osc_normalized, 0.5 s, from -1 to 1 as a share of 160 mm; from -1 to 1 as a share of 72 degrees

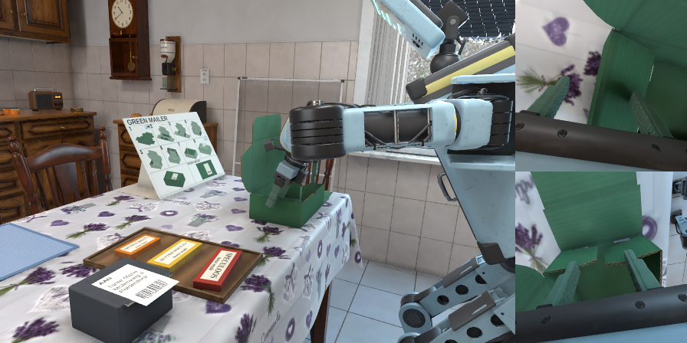R 505 -98 84, 1 0 -100, -100 5 -1, 63. L 516 140 78, 39 -4 -92, -5 -100 3, 85. Base. Camera 201 1069 394, 37 -90 -24, -92 -38 3

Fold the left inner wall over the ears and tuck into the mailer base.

[0.000, 0.000, 0.000, 0.000, 0.000, 0.000, -0.18, -0.006, 0.073, -0.201, 0.001, -0.084, 0.004, -0.54, 0.000, 0.000, 0.000]
